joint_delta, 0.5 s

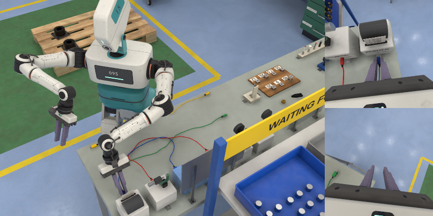R joints 117 33 -106 108 -94 86 -82, 509 -163 136, 38 -17 -91, -42 -91 0, 34. L joints 101 16 -110 63 82 -80 93, 655 198 53, 30 30 -91, 72 -70 0, 12. Torso joints 309. Base. Camera 1394 582 1412, -68 -18 -71, -24 97 -1

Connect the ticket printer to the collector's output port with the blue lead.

R500499500499500500500500 L491497503461500507467488 B500500500
